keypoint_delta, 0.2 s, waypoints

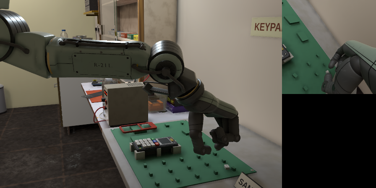R 173 303 588, 13 98 -15, 85 -3 52, 6, tips 22 38 129, 24 75 131, 8 52 89, -13 48 79. Base. Camera 342, 0 26 97, 100 1 0

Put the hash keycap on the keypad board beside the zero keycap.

R523502496496500498491500488t500500500i500500500m500500499r500500500
